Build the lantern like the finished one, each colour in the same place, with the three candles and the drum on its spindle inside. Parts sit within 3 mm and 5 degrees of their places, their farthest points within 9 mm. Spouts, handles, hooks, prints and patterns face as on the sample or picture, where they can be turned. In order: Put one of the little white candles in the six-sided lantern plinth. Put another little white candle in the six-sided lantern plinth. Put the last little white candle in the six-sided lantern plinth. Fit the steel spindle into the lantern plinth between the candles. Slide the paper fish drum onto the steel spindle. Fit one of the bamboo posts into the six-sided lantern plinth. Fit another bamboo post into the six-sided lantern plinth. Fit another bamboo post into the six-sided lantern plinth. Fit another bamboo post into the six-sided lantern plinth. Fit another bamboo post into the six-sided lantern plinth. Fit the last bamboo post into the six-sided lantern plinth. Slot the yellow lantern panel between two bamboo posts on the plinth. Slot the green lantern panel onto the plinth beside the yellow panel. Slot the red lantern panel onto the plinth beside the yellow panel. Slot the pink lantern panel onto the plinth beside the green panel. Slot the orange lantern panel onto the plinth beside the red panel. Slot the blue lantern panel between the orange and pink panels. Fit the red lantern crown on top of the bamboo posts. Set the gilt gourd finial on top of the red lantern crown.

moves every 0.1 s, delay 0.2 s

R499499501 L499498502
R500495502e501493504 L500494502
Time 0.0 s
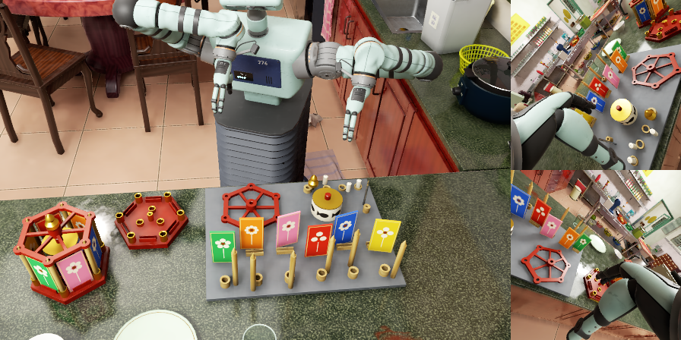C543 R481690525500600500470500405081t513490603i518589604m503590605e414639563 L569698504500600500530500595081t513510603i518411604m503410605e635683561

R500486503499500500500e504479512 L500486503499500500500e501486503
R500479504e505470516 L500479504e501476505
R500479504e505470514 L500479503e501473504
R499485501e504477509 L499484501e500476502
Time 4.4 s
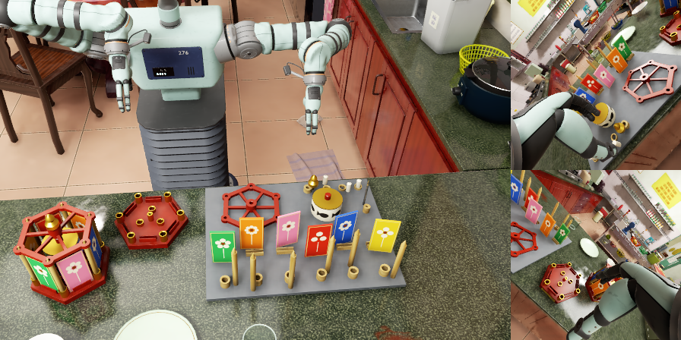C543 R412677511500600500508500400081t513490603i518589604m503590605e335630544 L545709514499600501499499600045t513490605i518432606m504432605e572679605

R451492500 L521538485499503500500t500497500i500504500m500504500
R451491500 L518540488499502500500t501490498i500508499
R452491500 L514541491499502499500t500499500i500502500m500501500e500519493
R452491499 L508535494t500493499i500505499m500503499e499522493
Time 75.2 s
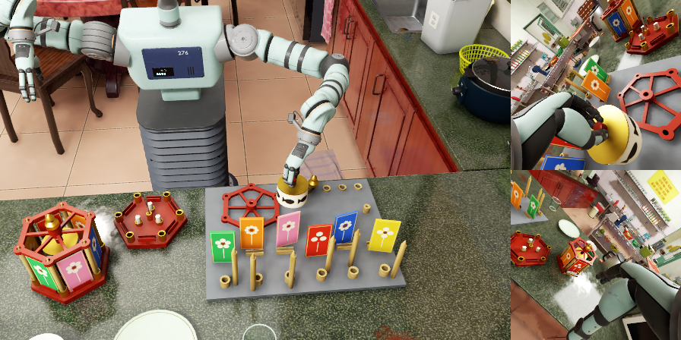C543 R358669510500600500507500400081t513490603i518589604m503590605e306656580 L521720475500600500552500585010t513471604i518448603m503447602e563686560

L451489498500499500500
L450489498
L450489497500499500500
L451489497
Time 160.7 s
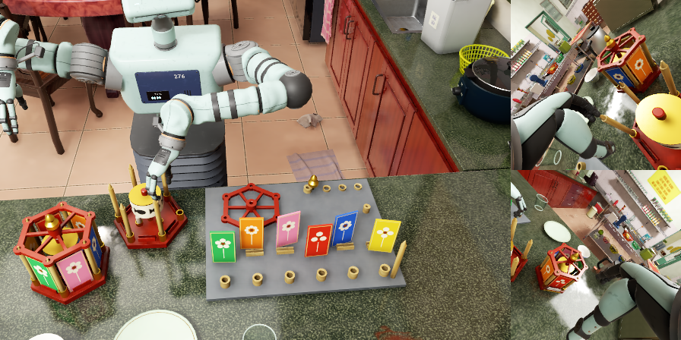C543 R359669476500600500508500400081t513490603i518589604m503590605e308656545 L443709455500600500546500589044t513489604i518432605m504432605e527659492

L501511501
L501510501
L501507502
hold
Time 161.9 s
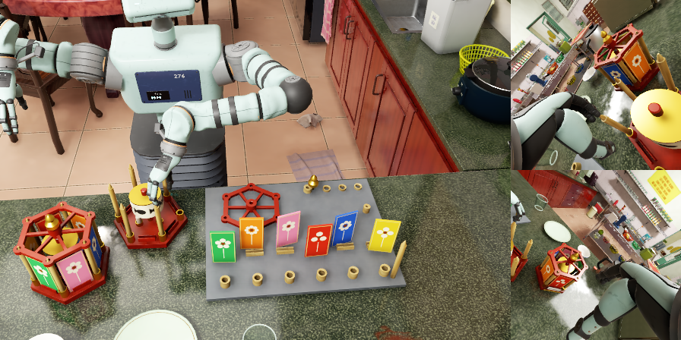C543 R359669476500600500508500400081t513490603i518589604m503590605e308656545 L443713455499600499546501589044t513489604i518432605m504432605e528662492

hold
L501500502500500500500
L500496502
L501491501
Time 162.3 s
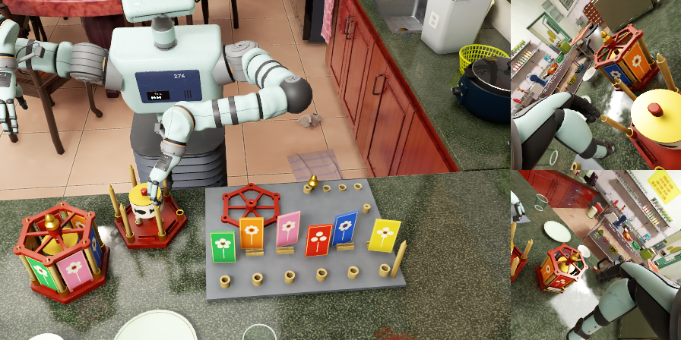C543 R359669476500600500508500400081t513490603i518589604m503590605e308656545 L443713455499600499546502589044t513489604i518433606m504432605e528662492

L505486500
L518484498500497500500
L532486495500494500500
L543490491500492500500i500500499
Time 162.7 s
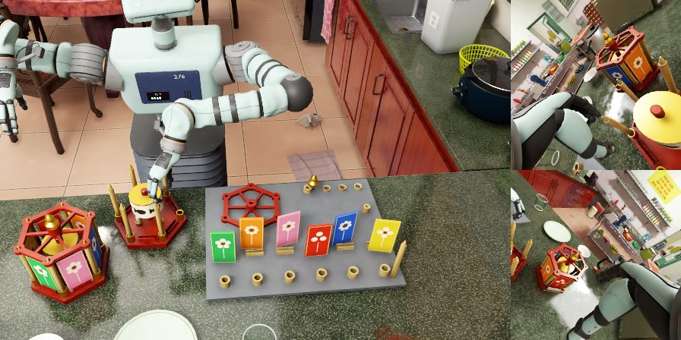C543 R359669476500600500508500400081t513490603i518589604m503590605e308657545 L445710454499600499546501589044t513489604i518432606m504432605e530659494

L549493489500491500500
L551495489500489500500
L551496490500488499500
L550497490500488499500
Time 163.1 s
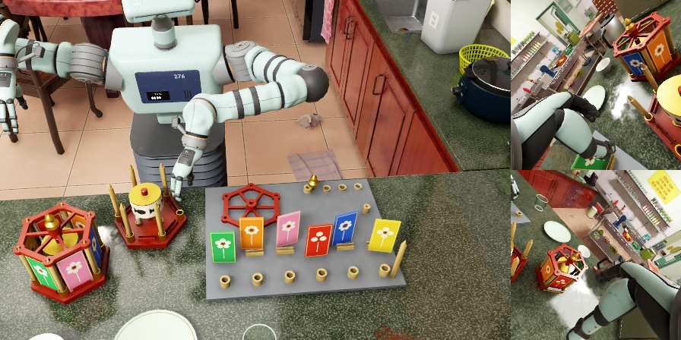C543 R359669476500600500508500400081t513490603i518589604m503590605e308656545 L467706449499600499531502595044t513489604i518433605m504432605e543658503

L550498489500488500500
L551499489500487500500
L551499489500487500500
L550499489500487499500
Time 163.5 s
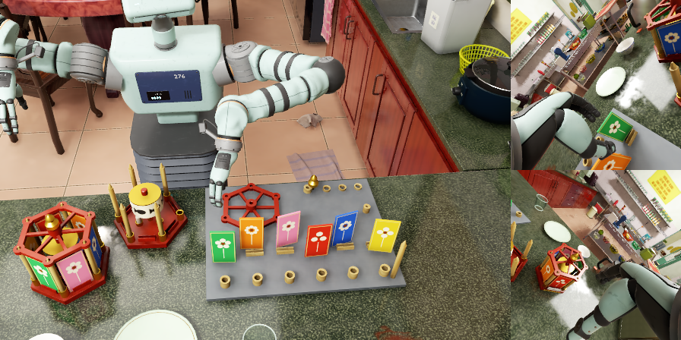C543 R359669476500600500508500400081t513490603i518589604m503590605e308657545 L489705444499600499513501599044t513489604i518433605m504432605e553659512

L549499489500487499500e509498514
L550500490501486500500
L550499490500486500500
L550499489500487499500
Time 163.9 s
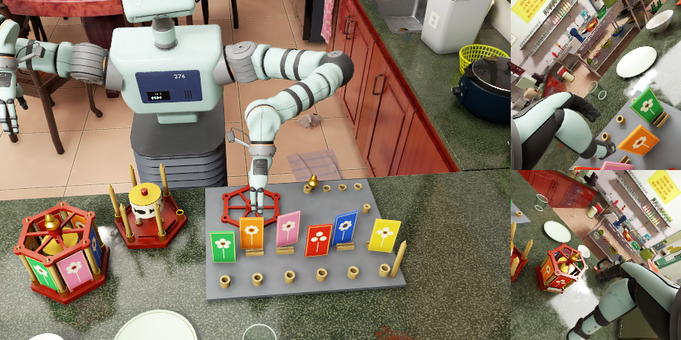C543 R359669476500600500508500400081t513490603i518589604m503590605e308656545 L512705438499600500492500600044t513489604i518433605m504432605e558659520

L550499489500486499500
L549500489500486499500
L549499489500487499500
L550499489499487500500
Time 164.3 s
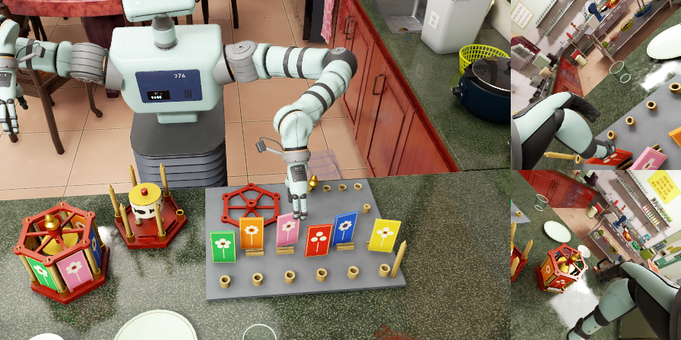C543 R359669476500600500508500400081t513490603i518589604m503590605e308656545 L534706433499600500471500596044t513489604i518433605m504432605e561660523

L550500489499487500500
L550500489500487499500
L549500489500488499500
L549502489500489499500e492503486
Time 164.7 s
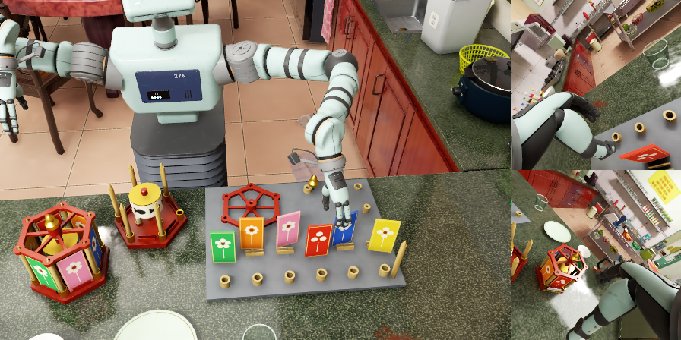C543 R359669476500600500508500400081t513490603i518589604m503590605e308656545 L554706428499600500455500589044t513489604i518433605m504432605e560662522

L549503489499489499500e490505481
L548503489499489499500
L546506489500490499500
L536509491500493499500
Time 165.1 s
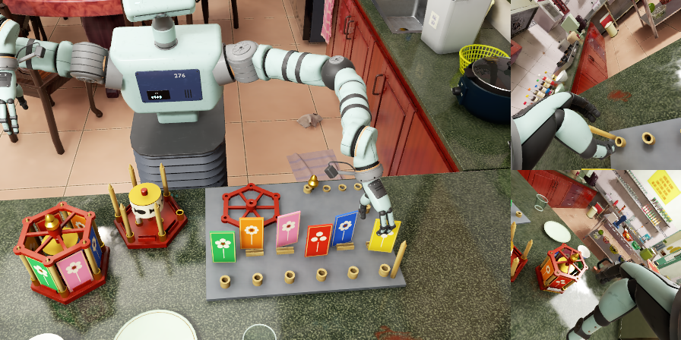C543 R359669476500600500508500400081t513490603i518589604m503590605e308656546 L579708422499600500438499579044t513489604i518432605m504432605e557665515

L524512494499496499500
L512507498499498499500
hold
hold
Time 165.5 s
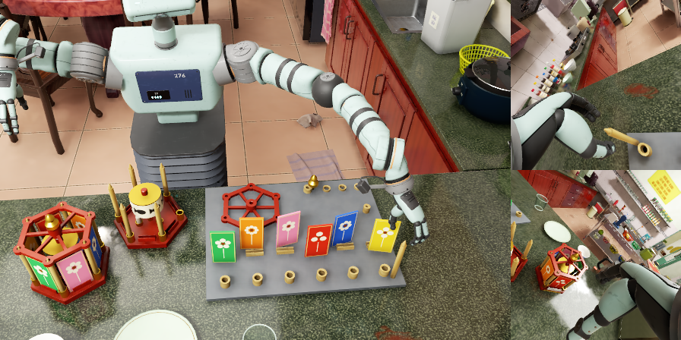C543 R359669476500600500508500400081t513490603i518589604m503590605e308656546 L591713419499600500433499574044t513489604i518432605m504432605e550670506

hold
hold
hold
L498499501
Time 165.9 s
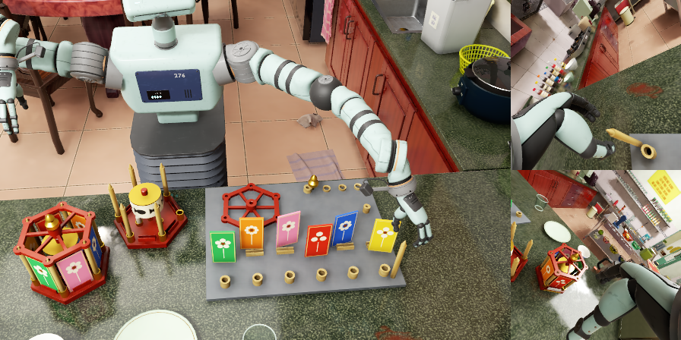C543 R359669476500600500508500400081t513490603i518589604m503590605e308656546 L591713419499600500433500574044t513489604i518432605m504432605e550670506

L497499502
hold
hold
hold
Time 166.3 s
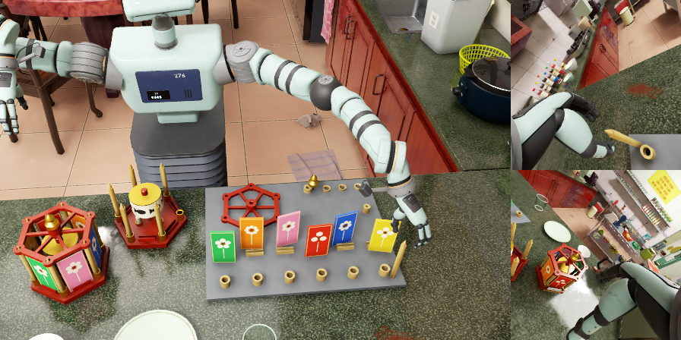C543 R359669476500600500508500400081t513490603i518589604m503590605e308656546 L591713419500600500433500574044t513489604i518432605m504432605e551670507

L499509502t500496500i500504500m500504500
L500519502t500495500i500505500m500505500
L501519502t500495500m500505500
L500515502t500496500i500504500m500505500
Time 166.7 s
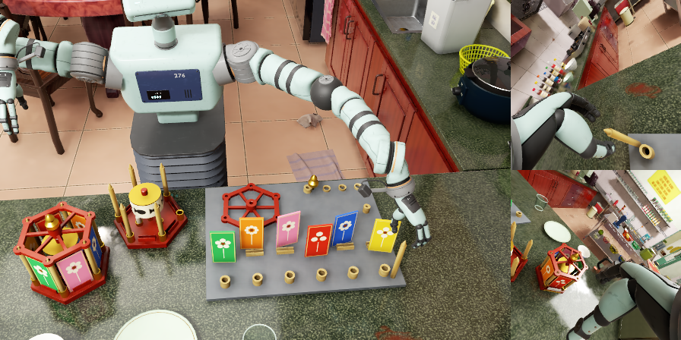C543 R359669476500600500508500400081t513490603i518589604m503590605e308656546 L591716419500600500433500574041t513488604i518434605m504434605e551672507

L498508501t500496500i500504500m500505500
Lt500496500i500504500
L499498502t500499500i500501500m500501500
Lt500494499i500503500m500502499
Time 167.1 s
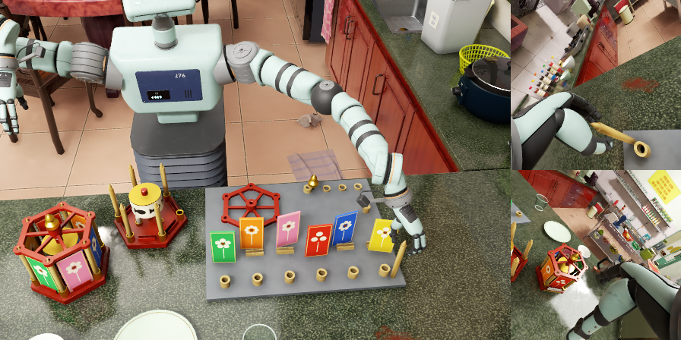C543 R359669476500600500508500400081t513490603i518589604m503590605e308656546 L591722419499600500433500574030t513483604i518440605m504440605e551675507

Lt499500500i500499500m500501500
Lt500496500i500502500m500502500
L500498502t500501500i500500501m500499500
Lt500501500
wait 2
Lt500497501i501503500m499503501
Lt500493500i501506499m499506498
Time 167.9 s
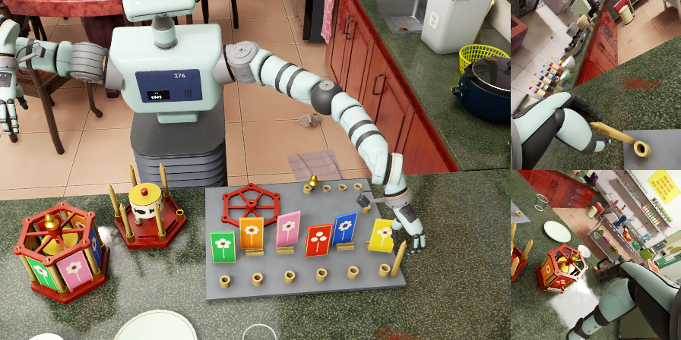C543 R359669476500600500508500400081t513490603i518589604m503590605e308656546 L591722419500600500433500574026t512480604i518441606m504441605e551674507

Lt501492499i501506499
Lt501491499i500506499m500506498
Lt501491498i500506498m501506497
Lt501492498i499506498
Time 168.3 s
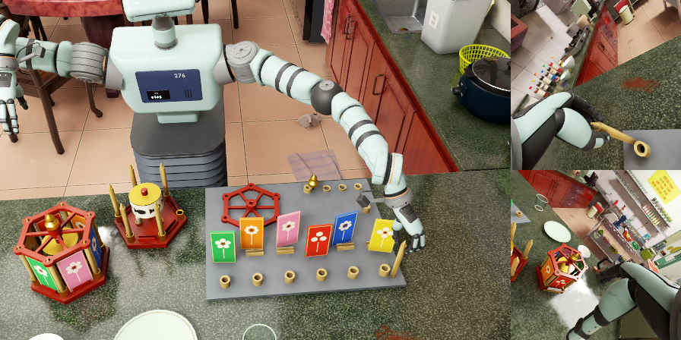C543 R359669476500600500508500400081t513490603i518589604m503590605e308656546 L591722419500600500433500574013t513473604i519448605m503447603e551674507

Lt501491497i499506498m500505497
Lt501490497m500505497
Lt500490497i500506498
hold
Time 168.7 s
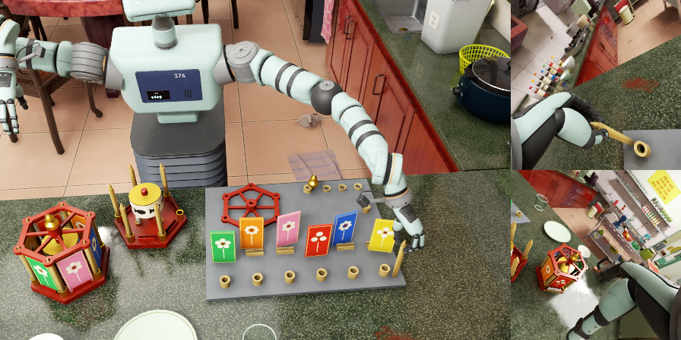C543 R359669476500600500508500400081t513490603i518589604m503590605e308656546 L591722419500600500433500574007t513469603i518450604m503451601e551674507

hold
L499487502
L499474502
L496462503
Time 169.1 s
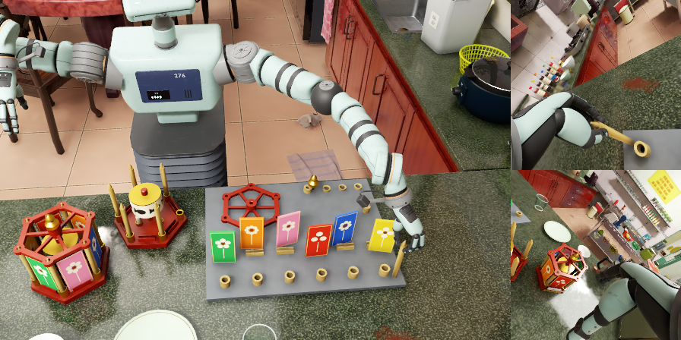C543 R359669476500600500508500400081t513490603i518589604m503590605e308656546 L591719419500600500433500574006t513469604i519450604m503451601e551674507

L491454505
L483452508500501500500
L474455510500503500500e507475515
L466463513500504500500
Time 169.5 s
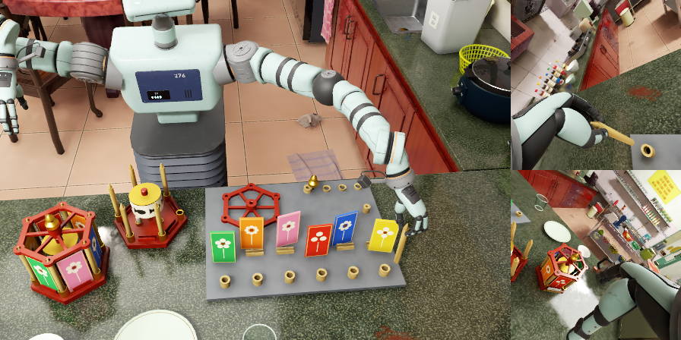C543 R359669476500600500508500400081t513490603i518589604m503590605e308656546 L587702420500600500433500574006t513469604i519450604m503451601e553665510

L460470515500505501500
L455476516500506501500
L453482517501506501500
L452488517501506501500
